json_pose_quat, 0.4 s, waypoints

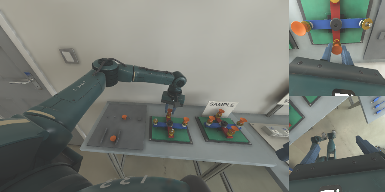R 331 -279 258, 0 0 -100, 0 -100 0, 110. L 529 67 90, 2 1 -100, -9 100 1, 28. Base. Camera 108 36 503, 72 33 -61, 42 -91 0
{"right": {"position": [0.331, -0.279, 0.258], "rotation": [0.000, -1.000, 0.001, 0.000], "gripper": 0.110}, "left": {"position": [0.529, 0.067, 0.090], "rotation": [0.009, -0.045, 0.999, 0.007], "gripper": 0.028}, "base": [0.000, 0.000, 0.000]}

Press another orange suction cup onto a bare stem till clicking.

{"left": {"position": [0.529, 0.067, 0.088], "gripper": 0.018}}
